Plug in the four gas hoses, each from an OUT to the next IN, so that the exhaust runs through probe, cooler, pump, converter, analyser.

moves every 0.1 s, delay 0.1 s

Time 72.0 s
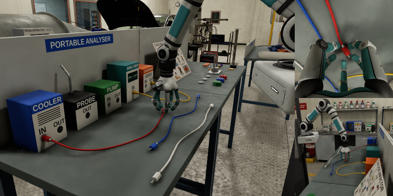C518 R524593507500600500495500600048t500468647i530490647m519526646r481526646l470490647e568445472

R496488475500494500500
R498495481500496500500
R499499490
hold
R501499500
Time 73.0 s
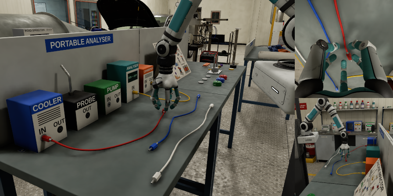C518 R522589497500600500489500599045t500469647i529491646m518525646r482525646l472491647e569441465

R501514501500507500500t500505498i493502497m496494497r505494497l508502497
R501513500500505500500t500496502i506498503m503505503r497505503l493498503
R501510500t500498501i503499502m502503502r498503502l498499502
R501507500t500501502i500500503m500500503r500501503l500500503
R501505500t500507501i494502501m497495501r503495501l506502501
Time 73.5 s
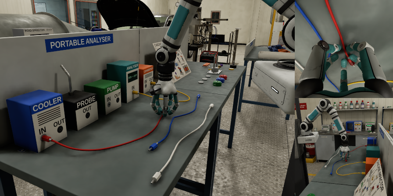C518 R522596497500600500499500600037t500473646i525492646m515521646r485521645l476492646e565446468

Rt500510500i490503500m494492500r506492500l507502500
Rt500505500i494502500m497495500r503495500l506502500
Rt500505500i494502500m497496500r503496500l505502500
Rt500506498i492503496m495493496r505493496l509503496
Rt500518490i476508484m485480485r515480485l524508484
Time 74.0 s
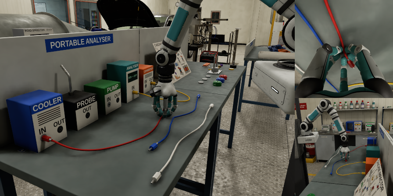C518 R522597497500600500499500600022t500481647i517494647m511515647r489515647l483494647e564447468

Rt500524485i469510476m481474477r519474477l530510477
Rt500517490i479507486m487482486r514482486l516505489
Rt500513492i482506488m490485489r511487489l513504491
Rt500511493i484505490m491487491r510490491l511504493
Rt500511494i485505491m492488492r509490492l510503494
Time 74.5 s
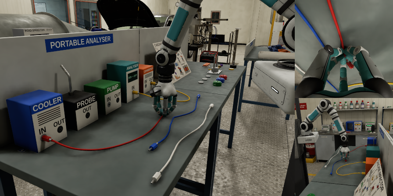C518 R522597497500600500499500600009t500486645i512496644m507511644r492508643l493498642e564447468

Rt500510494r509491493l509503494
Ri486504491m492489492
Rt500509495i486504492m493489493r509492493l508503495
Ri487504493m493490494r508493494l507503496
R500495499t500508495i488503493m494490494
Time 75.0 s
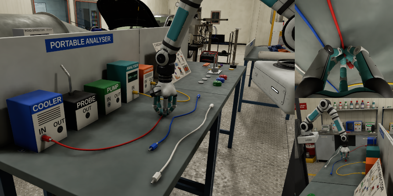C518 R522597497500600500499500600009t500486645i513497645m507511644r492508644l493497642e564447468

R499486498t500507496i488503494m494491495r507494495l506503497
R497477496500497500500t500512492i481505488m490485489r512488489l512505491
R492471492501492500500t500521486i471509477m483476478r518479479l523509481
R486471486501487500500t500525481i465510470m480471471r522474472l528511474
R481476482501484500500t500525481i465511469m480471470r522475471l528511473
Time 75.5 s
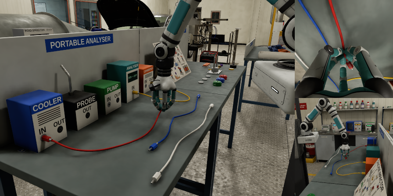C518 R519587495500600501491499600008t500488645i512497645m507511644r492507643l493496642e568440462

R478482480501483500500t500525480i465511468m480471469l529512472
R476487479501482500500r522475471
R475490478501482500500
R474494477501483500500
R473497476501483500500
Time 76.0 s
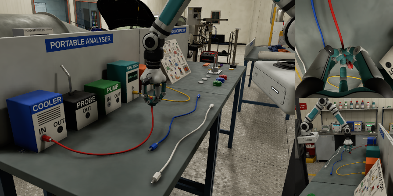C518 R505579483500600503459497591007t500488645i512496645m507510644r492506643l494496642e565439454

R473499476501482500500
R472500477501482501500
R472501478501483501500
R473502479501483501500
R474504480501483501500
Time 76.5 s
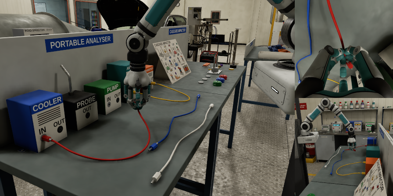C518 R491579472499600505433495574007t500488645i512496645m507510644r492506643l494496642e559442448

R474504483500483502500
R475505485500482502500
R477505487501482501500
R479506490501483501500
R480507494501483501500
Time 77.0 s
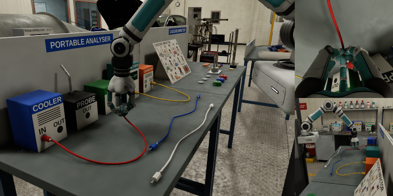C518 R477582462495600506413493548007t500488645i512496645m507510644r492506643l494496642e552449444

R481507498501483502500
R482507501500486502500
R485507504500493501500
R488506505500498500500
R492503505
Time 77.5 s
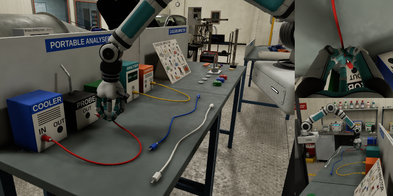C518 R466587461492600505403491524007t500488645i512496645m507510644r492506643l494496642e546457444

R496501504500500501500
R499500502
hold
R501499500
hold
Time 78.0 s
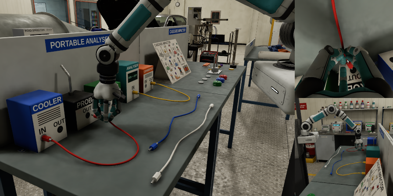C518 R463588462492600505403491524007t500488645i512496645m507510644r492506643l494496642e545459445

R499499502
R495500504500500499500
R492501506
R493501506
R495501504
R496501503
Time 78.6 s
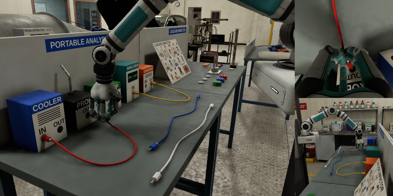C518 R460589464493600505403492523007t500488645i512496645m507510644r492506643l494496642e543462445

R497501502
R498501502
R497500502
R497499503
R498498503r521475471
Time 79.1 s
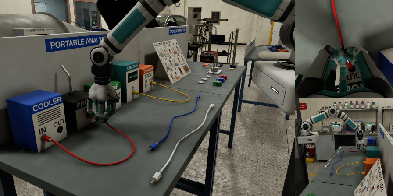C518 R457590465493600505403492524007t500488645i512496645m507510644r492506643l494496642e541465446

R497498503
R497498502
Rt500526480i465512468
hold
R498498502
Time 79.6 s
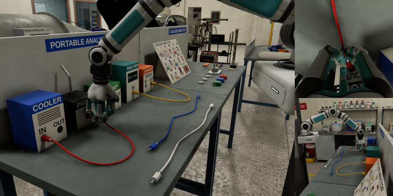C518 R457590465493600505403492524007t500488645i512496645m507510644r492506643l494496642e541466446

hold
R498498503500500502500
R495498504502500504500
R493497505503500505500m479471470
R491496506504500507500
R491497506504500507500
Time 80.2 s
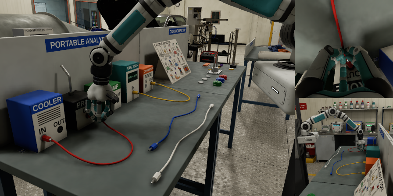C518 R455590466489599508404487523006t500487645i512495645m507510644r493505643l494495642e541466446

R489496506504500507500
R488496507503500507500
R486496507502500505500
R486495508i465514467m479474471r520478473l528516472
R487495507
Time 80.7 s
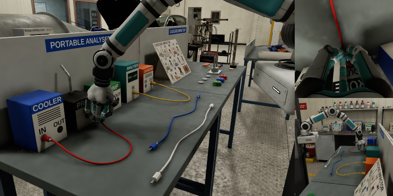C518 R453590468482598512405479522005t500485646i512493645m507506643r494503641l494493642e542465445

R492495505
R496496502m479476472
R500496500r519479474
R504496498
R506497497
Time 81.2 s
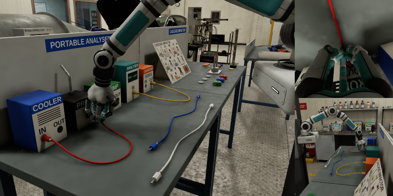C518 R454590467481597513405478522004t500486646i512494645m507506643r494503641l494493642e542464445

hold
Rl528515472
Rr520477473
hold
Rt500525481i467512470m481476474r519479475l526513475
R502498501t500512490i481507484m490488487r510491488l512508488
Rt500492499i506499498m504508500r495511501l488500501
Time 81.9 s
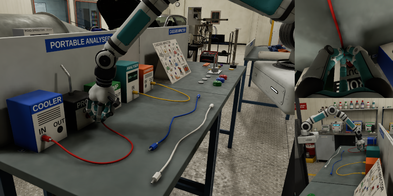C518 R455590467480597513405478522005t500487645i512495645m507507643r493505642l494495642e543462445

Rt500481502i518495502m512518504r488521505l476496505
R501498501t500479503i520493502m512519504r488523505l473494506
Rt500483503i517494503m509516504r490517504l483495505
R502500501t500495500i507498501m504506501r496506501l493498501
Rt500501500i501499501m500501500r499502501l499500500
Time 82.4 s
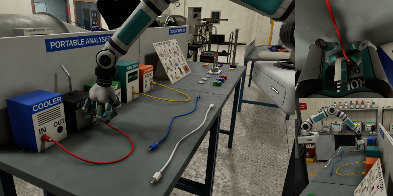C518 R455590467480597513405478522051t500465647i531490646m519527647r481526646l470490647e543462445

R502499501m499498500
R503498501t500502500r501499500
R503497501
R504496500
R505492499
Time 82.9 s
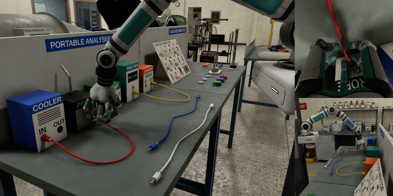C518 R456589467480597513405477522049t500468647i531490647m519526647r481527647l469490646e544461445

R508484497500499500500
R510479496500496500500
R512480495499489499500
R514484495498484497500
R515487494499482497500
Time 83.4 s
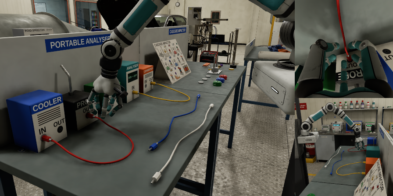C518 R460581465480597510403479511048t500468647i531490647m519526647r481526647l469490646e548454444

R517489492499482497500
R519490491499481497500
R521491490499481497500
R523493489499482497500
R524494488500482497500
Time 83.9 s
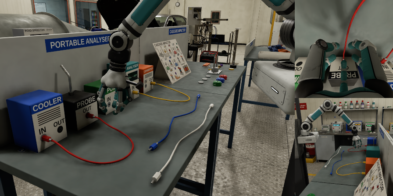C518 R470576460483599502404484477048t500468647i531490647m519526647r481526647l469490646e554446444

R525494488500481497500
R526495487500481497500
R527496486500481497500
R527497486501481497500
R527499486501482497500
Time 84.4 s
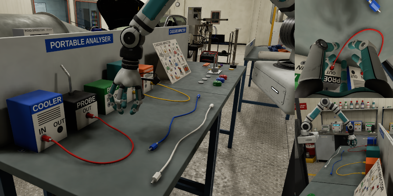C518 R484574452489599497418489444048t500468647i531490647m519526647r481526647l469490646e561439441

R528500486501482497500
R528501486501482497500
R528503486501481497500
R527504487501481498500
R525507488501482498500
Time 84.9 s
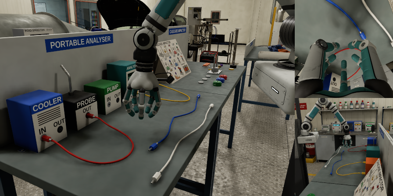C518 R499575444495600497442494419048t500468647i531490647m519526647r481526647l469490646e566434438

R524510488502482498500
R522513489502482497500
R517515491502483498500
R513517494502485499500
R509518497501490499500
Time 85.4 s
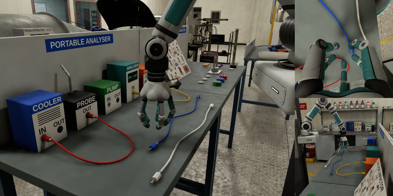C518 R511583438499600500474500403048t500468647i531490647m519526647r481526647l469490646e566434434

R505516499500495499500
R502508500500498500500
hold
hold
hold
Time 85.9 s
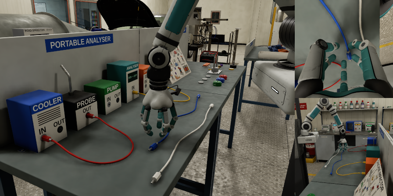C518 R512587437500600500479500402048t500468647i531490647m519526647r481526647l469490646e563436434

R501500501
hold
R502504501500502500500
R503509500500505500500
R502514500500507500500
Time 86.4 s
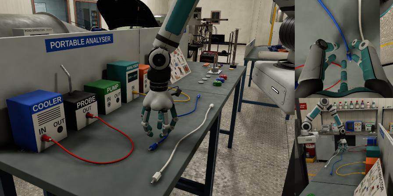C518 R512589437500600500477500403048t500468647i531490647m519526647r481526647l469490646e562437434

R502515501500507500500
R502514501500505500500
R502511501t500501500i498501500m499499500r501499500l501500500
R502508500t500504500i495502500m497496500r503496500l504501500
R501505500t500508500i492503500m495493500r505493500l507502500
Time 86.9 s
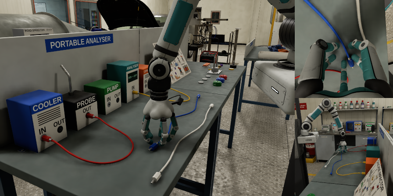C518 R513597437501600500469501405047t500468647i530490647m518525647r481526647l470490646e557442434

R501503501t500510500i490503500m494491500r506491500l510503500
Rt500511500i489504500m493491500r507491500l511504500
Rt500503499i496501498m498497498r502497498l503501498
Rt500511495i484505492m490486492r510486492l515505492
Rt500521487i471510480m482475480r518475480l528509481
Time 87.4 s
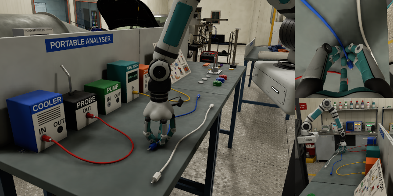C518 R513598437500600500469500405023t500480646i518494646m511516646r488516646l481494646e556443434

Rt500524485i468510476m480473476r520474477l531510478
Rt500516491i479508486m488482486r514484487l513505492
Rt500509495i486506492m493488492r510491493l505502498
hold
Rt500510495l505502497
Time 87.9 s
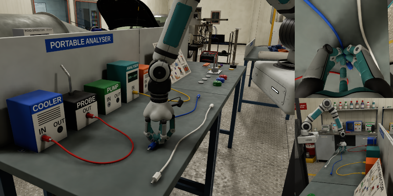C518 R513598437500600500469501405011t500485644i513495644m507511644r491509643l494497639e556443434

Ri485506491r510490492
Rm492487491l506503496
Rl506503497
Rm492487492l505503497
R501498501i486506492m492488493r509491493
R500490500t500509495l504502498
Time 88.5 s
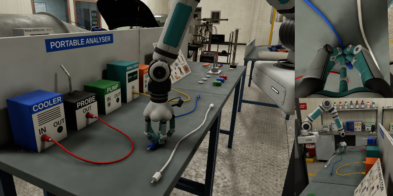C518 R513598437500600500469501405011t500485645i513495644m507511644r491509644l494497640e556443434

R499480500t500510494i485506491m492487491r510490492l505502497
R494473499499505501500t500511494i484506490m491486490r511489491l507503496
R488471497499512501500
R482474496500516500500
R478479496500517500500t500512493r512489490l507503495
